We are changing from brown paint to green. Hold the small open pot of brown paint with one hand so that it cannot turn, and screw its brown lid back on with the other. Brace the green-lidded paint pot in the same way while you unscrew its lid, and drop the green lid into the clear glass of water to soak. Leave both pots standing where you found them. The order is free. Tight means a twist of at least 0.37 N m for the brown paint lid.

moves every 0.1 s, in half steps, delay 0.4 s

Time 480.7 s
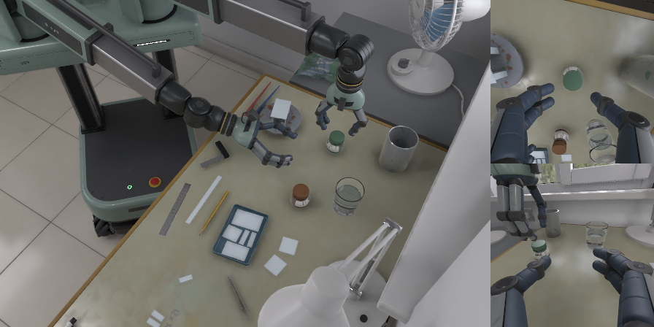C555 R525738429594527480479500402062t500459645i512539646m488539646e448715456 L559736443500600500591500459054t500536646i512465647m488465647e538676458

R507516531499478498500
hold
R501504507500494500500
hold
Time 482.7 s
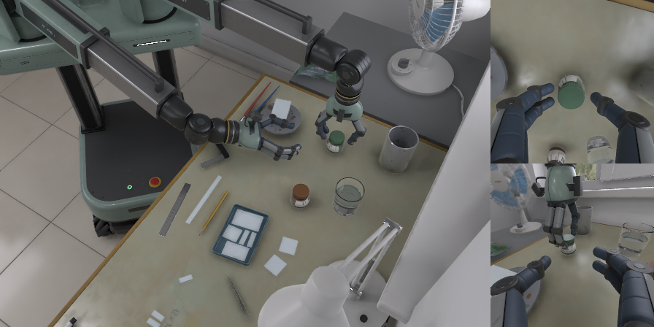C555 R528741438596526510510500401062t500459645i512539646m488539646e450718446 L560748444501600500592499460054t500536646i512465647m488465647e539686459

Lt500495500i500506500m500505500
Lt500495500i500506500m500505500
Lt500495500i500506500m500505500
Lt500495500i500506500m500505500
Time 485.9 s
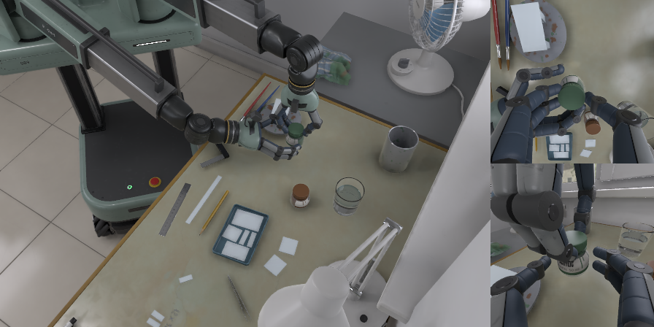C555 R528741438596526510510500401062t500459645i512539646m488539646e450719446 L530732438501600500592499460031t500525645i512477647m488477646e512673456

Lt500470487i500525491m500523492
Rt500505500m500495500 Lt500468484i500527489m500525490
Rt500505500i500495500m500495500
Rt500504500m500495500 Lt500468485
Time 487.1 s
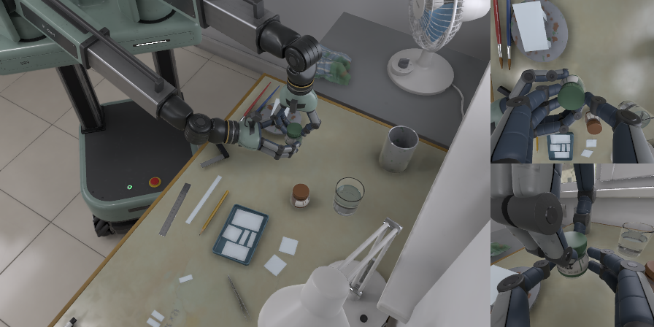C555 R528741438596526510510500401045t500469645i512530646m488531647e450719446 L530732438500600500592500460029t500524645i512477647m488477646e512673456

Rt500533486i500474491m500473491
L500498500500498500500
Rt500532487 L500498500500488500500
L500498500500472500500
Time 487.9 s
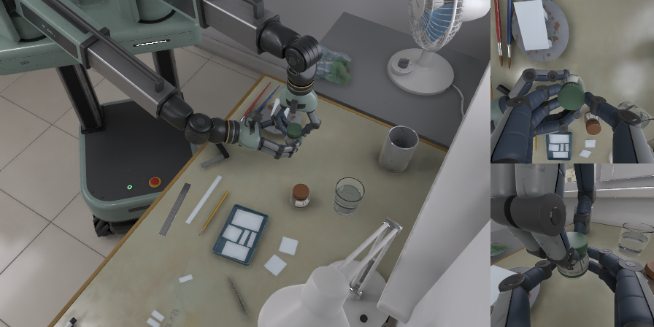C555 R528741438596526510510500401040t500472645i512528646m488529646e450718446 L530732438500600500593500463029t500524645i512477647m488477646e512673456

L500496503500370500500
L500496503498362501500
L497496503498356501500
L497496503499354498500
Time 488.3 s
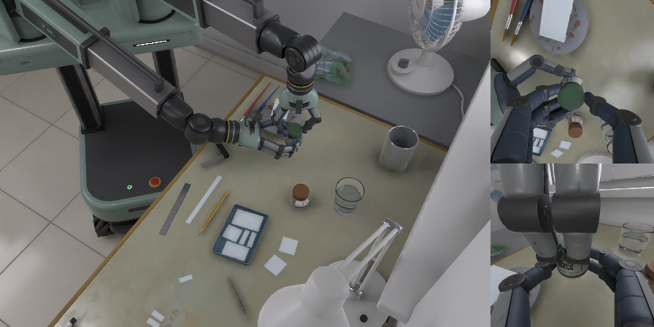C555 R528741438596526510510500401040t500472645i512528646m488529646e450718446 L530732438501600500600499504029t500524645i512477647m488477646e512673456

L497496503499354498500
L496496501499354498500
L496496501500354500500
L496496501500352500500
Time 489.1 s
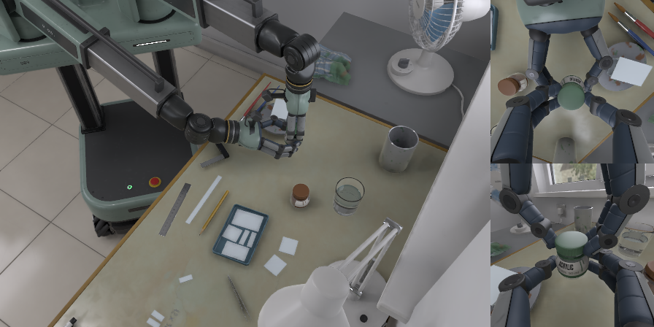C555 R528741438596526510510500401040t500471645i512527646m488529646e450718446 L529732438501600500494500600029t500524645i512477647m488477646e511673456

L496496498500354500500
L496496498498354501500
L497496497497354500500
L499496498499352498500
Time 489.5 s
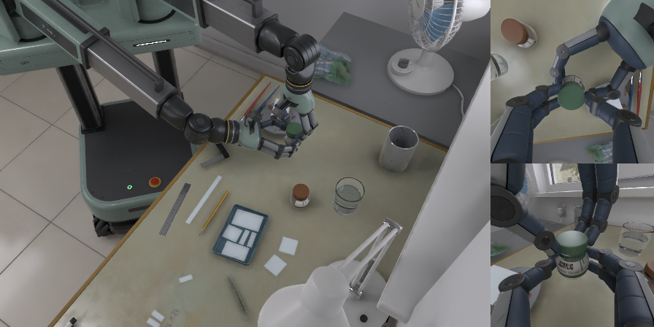C555 R528741438596526510510500401040t500471645i512527646m488529646e450718446 L529732438501600500423500564030t500524645i512477647m488477646e511673456

L499496498500352500500
L499496498498352501500
L499496498498354501500
L499496498498356501500
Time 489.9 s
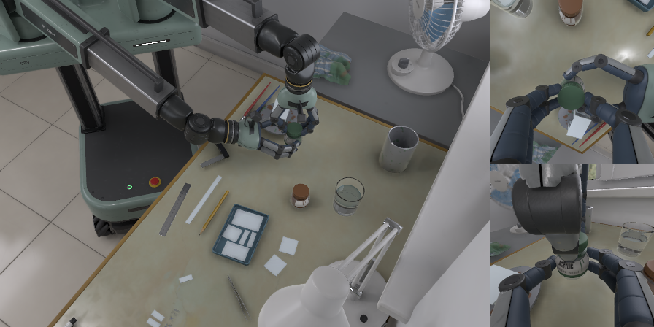C555 R528741438596526510510500401040t500471645i512527646m488529646e450718446 L529731438501600500401501487030t500524645i512477647m488477646e511672456

L500496497498366501500
L502496499498382501500
L500494500500420500500
L500492500500456500500t500470486i500527489m500526489
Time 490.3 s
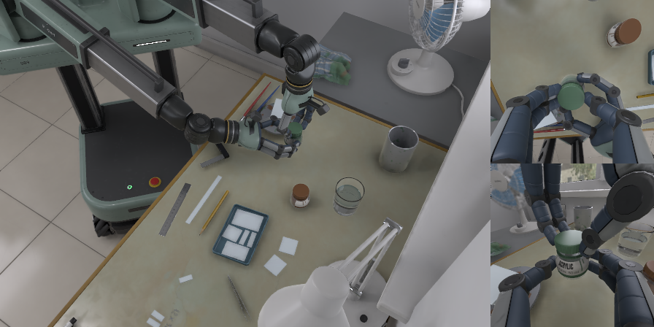C555 R528741438596526510510500401040t500471645i512527646m488529646e450718446 L529731438501600500442501419030t500524645i512477647m488477646e511672456

L500488500
L497484500
L497486500
hold
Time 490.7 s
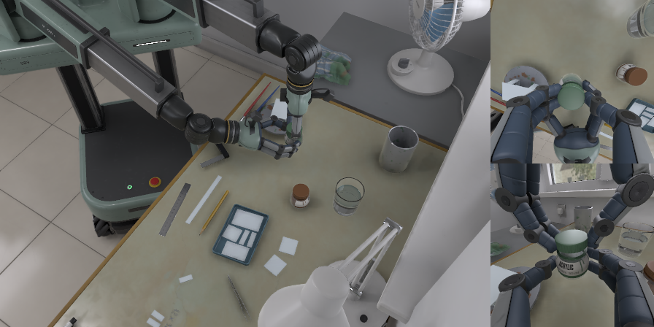C555 R528741438596526510510500401040t500472645i512528646m488529646e450718446 L529731438500600500498500400029t500524645i512477647m488477646e512672455

hold
hold
hold
Rt500526490i500477492m500477493 L500482500t500474490i500523492m500522492
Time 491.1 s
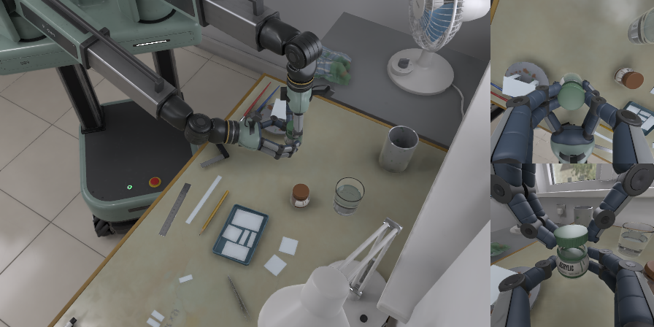C555 R528741438596526510510500401039t500472645i512528646m488529646e450719446 L529729438500600500503500400029t500524645i512477647m488477646e512671455

Rt500523493i500480494m500480495 L503470495t500477491i500520493m500519493
Rt500520494i500482495m500482496 L513462481497504497500t500480493i500518494m500517494
Rt500519494i500484495m500484496 L524466467494508492500t500481493m500516494
Rt500518495i500485496 L528476464489516486500t500482494i500516495m500515495
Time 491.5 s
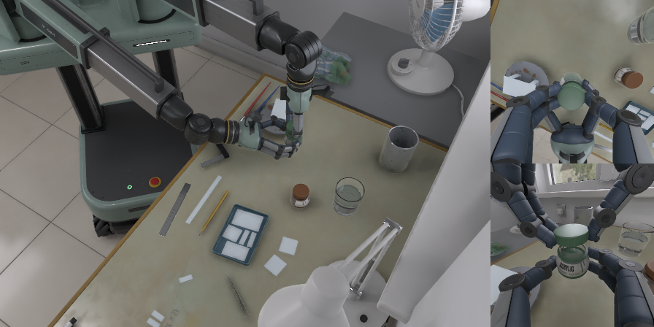C555 R528741438596526510510500401039t500472645i512528646m488528646e450719446 L529729437500600500502500400030t500524645i512477647m488477646e512670455

Rt500517495i500486496m500486496 L526488466482524481500t500483494m500514495
Rt500516496m500486497 L524496470480532475500t500483495i500515496m500513496
Ri500487496m500487497 L526502466477534472500t500484495i500514496
Rt500516496 L531504459477534469500
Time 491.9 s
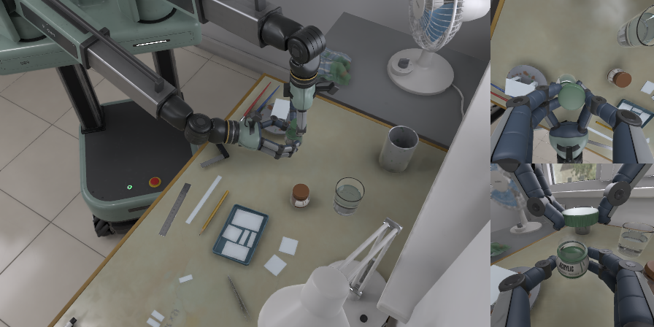C555 R528741438596526510510500401040t500471645i512528646m488528647e450719446 L532724434502600498500498400030t500525645i512477647m488477646e513666454

Rt500516496 L534506454479534468500m500512496
L537508451480534467500t500484495
Ri500488497m500488497 L539510450482532466500
L539510450482532466500
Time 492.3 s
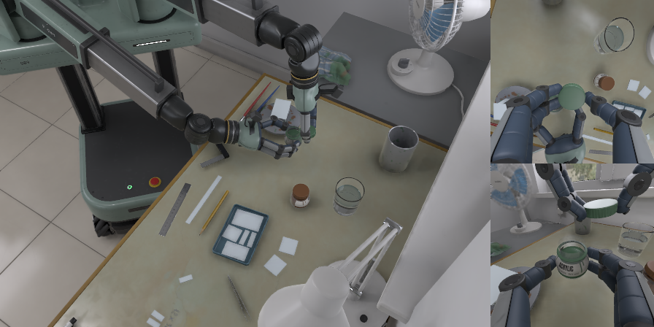C555 R528741438596526510510500401040t500471645i512527646m488528647e450719446 L537724428514598486482488402031t500525645i512477647m488477646e511666455

Rt500515496 L539508450484532464500
L539508450485530463500
L539510450487530462500
L536510452487528459500
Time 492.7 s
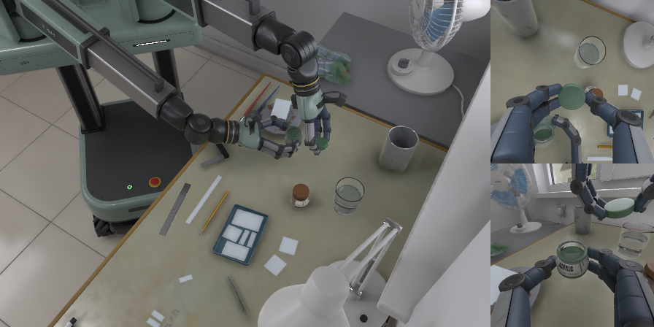C555 R528741438596526510510500401040t500471645i512527646m488528646e450719446 L543725420527592471462483409031t500525645i512477647m488477646e510671456

L532510458487528459500
L525508464488526458500
L523510468490524459500
L524514467492520468500
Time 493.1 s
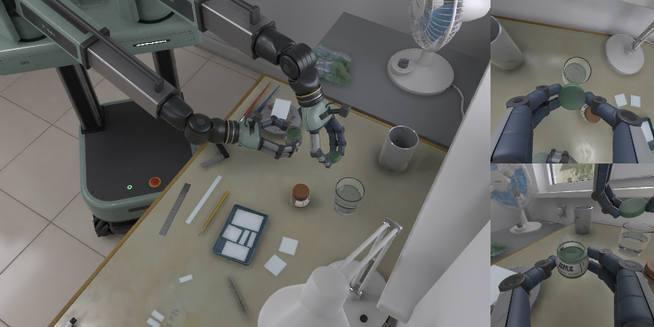C555 R528741438596526510510500401040t500471645i512527646m488528646e450719446 L550727411539582458443486419031t500525645i512477647m488477646e509677455

L529522463495514475500
L523526468
L515530477
L507522489
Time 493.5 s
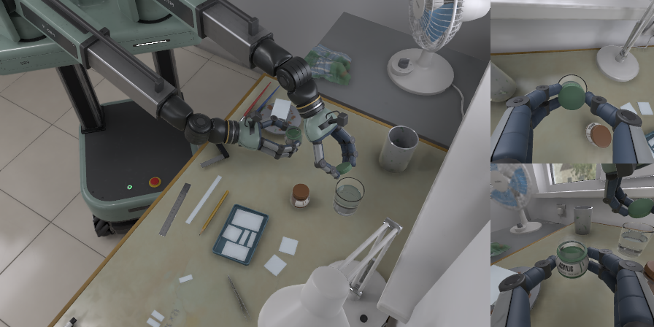C555 R528741438596526510510500401040t500471645i512527646m488528646e450719446 L555729405549569447430495429031t500525645i512477647m488477646e508684456

L502512496499500498500
hold
hold
hold
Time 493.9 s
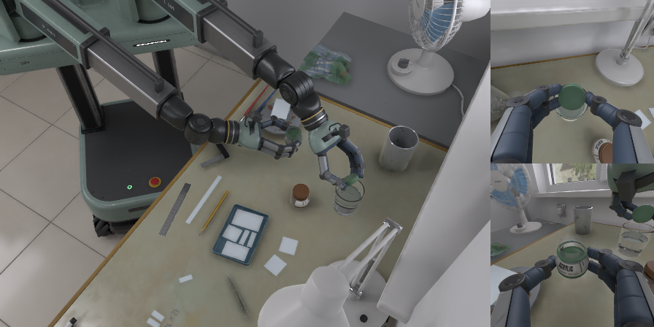C555 R528741438596526510510500401040t500471645i512527646m488528646e450719446 L559733400552564444427500432031t500525645i512477647m488477646e510691453

Lt500488497i500510497m500509498
L498496501t500496499i500503499m500503499
L497496503t500501500i500499500m500499500
Lt500503500i500497500m500497500
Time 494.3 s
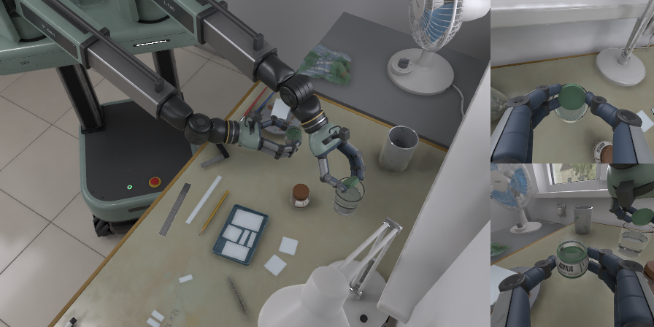C555 R528741438596526510510500401040t500471645i512527646m488528646e450719446 L559734400552564444427500432031t500525645i512477647m488477646e510693453

L497496503t500505500i500495500m500495500
L496494501t500511500i500488500m500489500
Lt500508500i500490500m500491500
L497494500i500494500
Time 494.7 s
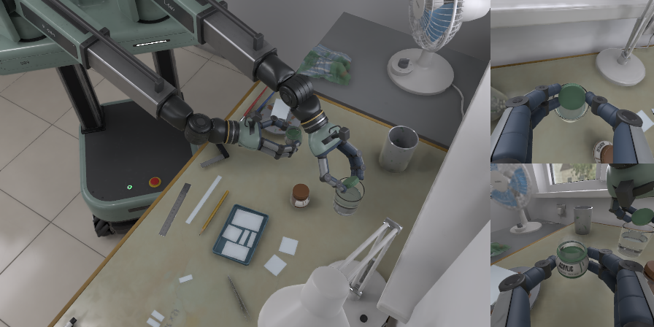C555 R528741438596526510510500401040t500471645i512527646m488528646e450719446 L559734400552564444427500432034t500527646i512476647m488476646e510693453

L499486498t500501500
L500474500
L492454509
L482442522501500502500
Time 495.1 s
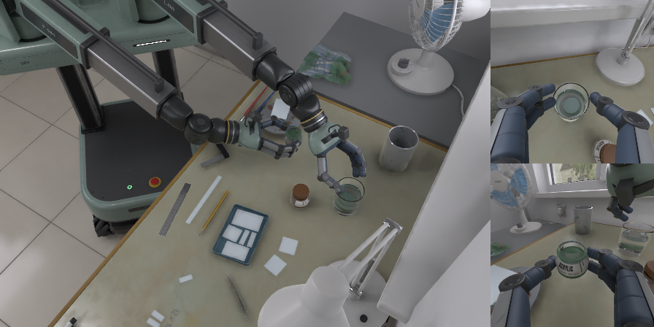C555 R528741438596526510510500401040t500471645i512527646m488528646e450719446 L559734400552564444427500432052t500536646i512466647m488467646e510692453

L473446533511502507500
L468458537520504515500
L465472539528504521500
L462480545534506526500
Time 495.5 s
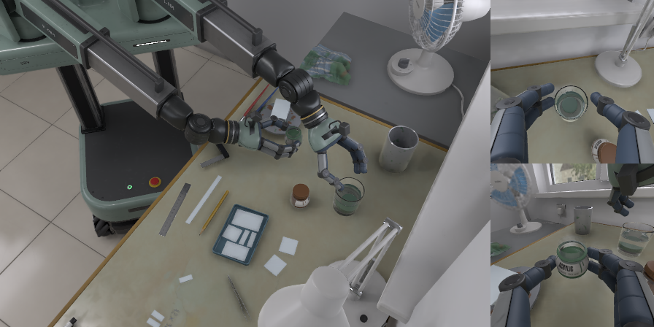C555 R528741438596526510510500401040t500471645i512527646m488528646e450719446 L558729401552564444427500432054t500536646i512465647m488465646e510690453

L457484551536506528500
L452488558537506529500
L448490563537506529500
L445492566537508529500
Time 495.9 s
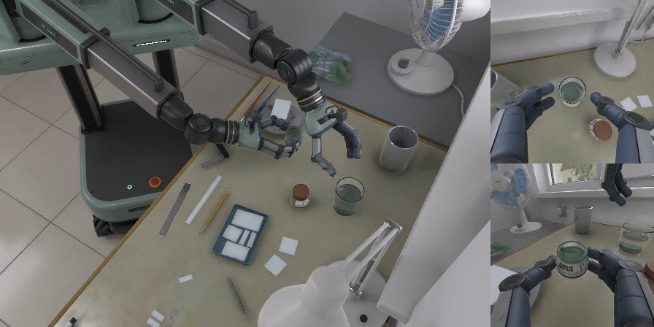C555 R528741438596526510510500401040t500471645i512527646m488528646e450719446 L553723407546574450425501433054t500536646i512465647m488465646e508680456

L445492566537508529500
L445492566537508529500
L447494565537506529500
L448494563534506529500
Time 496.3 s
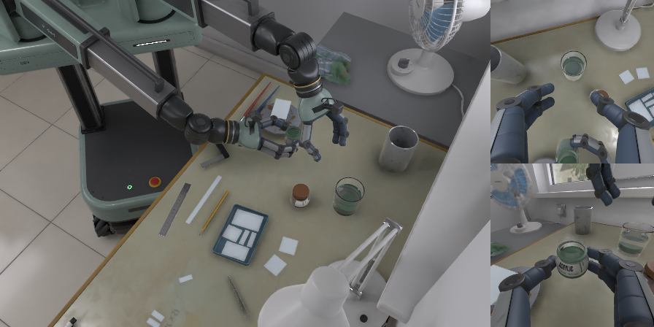C555 R528741438596526510510500401040t500471645i512527646m488528646e450719446 L546722417531588465423503437054t500536646i512465647m488465646e509671456

L453494557530506527500
L458494550528506524500
L468494537521504519500
L476496528514504514500
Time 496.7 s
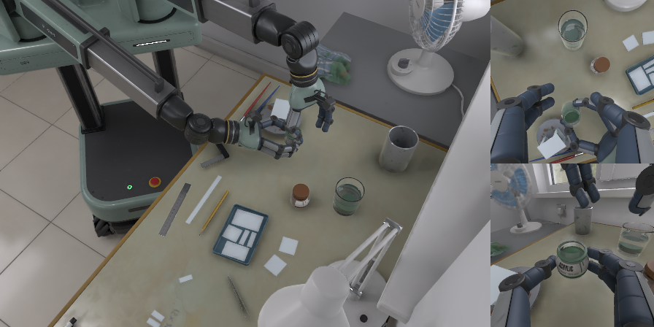C555 R528741438596526510510500401040t500471645i512527646m488528646e450719446 L537721428515597483420503441054t500536646i512465647m488465646e510666456

L484498516509502508500
hold
L496498501
hold
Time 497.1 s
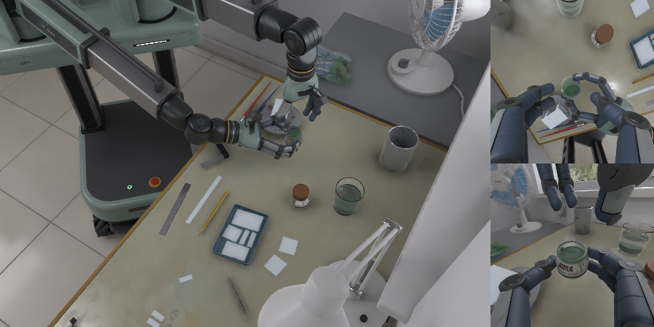C555 R528741438596526510510500401040t500471645i512527646m488528646e450719446 L530721436503600497418501443054t500536646i512465647m488465646e511664456

hold
L500512500
L500526500
L500544500
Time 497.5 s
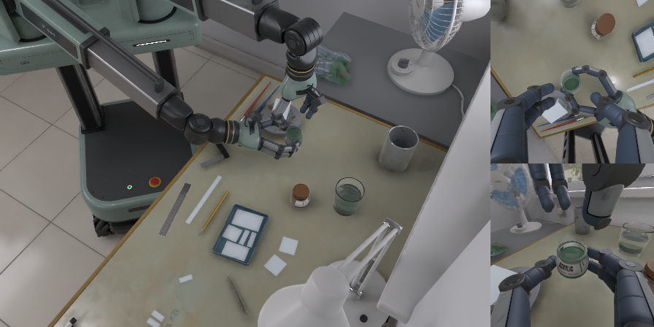C555 R528741438596526510510500401040t500471645i512527646m488528646e450719446 L529721438500600500417500444054t500536646i512465647m488465646e511664456

L498552501
L498550501
L497540500
L499524498
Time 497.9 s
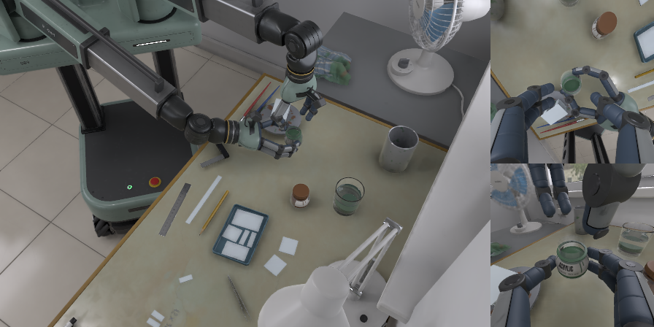C555 R528741438596526510510500401040t500471645i512527646m488528646e450719446 L529724438500600500417500444054t500536646i512465647m488465646e511665455

hold
hold
L498500501
hold
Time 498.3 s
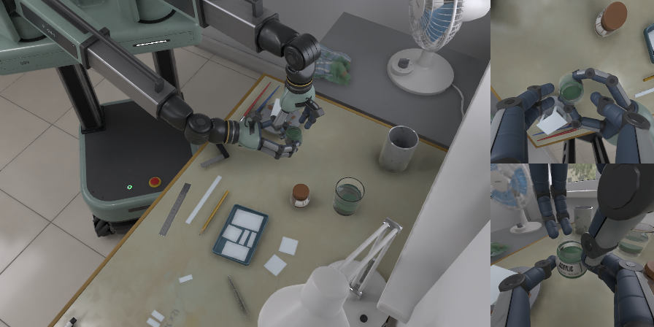C555 R528741438596526510510500401040t500471645i512527646m488528646e450719446 L529732438500600500417500444054t500536646i512465647m488465646e511672456

hold
hold
Lt500495500i500505500m500505500
hold
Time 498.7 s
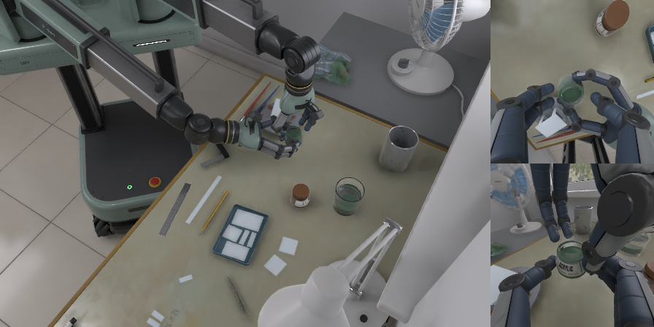C555 R528741438596526510510500401040t500471645i512527646m488528646e450719446 L529733438500600500417500444054t500536646i512465647m488465646e511673456

Lt500495500i500506500m500505500
Lt500494500i500506500m500505500
Lt500494500i500506500m500505500
Lt500494500i500506500m500505500
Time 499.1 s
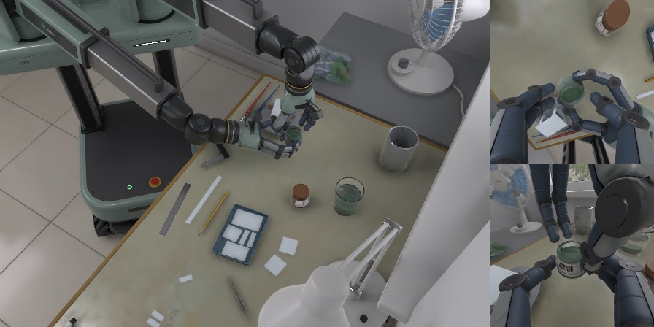C555 R528741438596526510510500401040t500471645i512527646m488528646e450719446 L529733438500600500417500444050t500534646i512467647m488467646e511673456

Lt500494500i500506500m500505500
Lt500494500i500506500m500505500
Lt500499499i500506499m500505500
Li500501499m500505500
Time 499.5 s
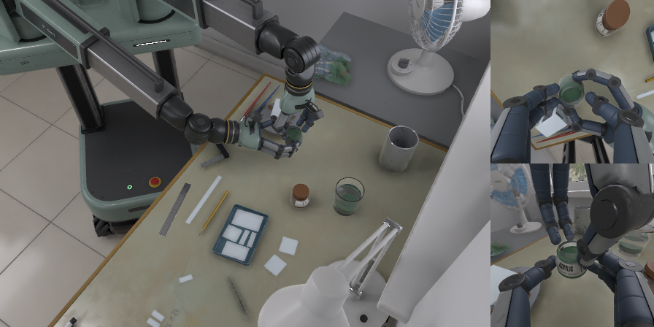C555 R528741438596526510510500401040t500471645i512527646m488528646e450719446 L529733438500600500417500444037t500527646i512474647m488473646e511673456

Lt500500499m500505500
Lt500496499i500503499m500501499
Lt500489497i500508498m500504498
Lt500486496i500510497m500507497
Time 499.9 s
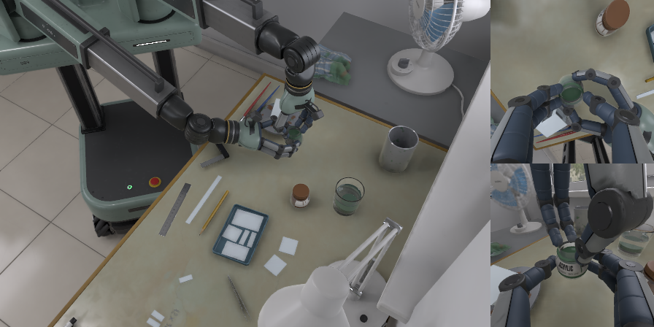C555 R528741438596526510510500401040t500471645i512527646m488528646e450719446 L529733438500600500417500444029t500525646i512479647m488478647e511673456

hold
Lt500489497
Li500510497
hold
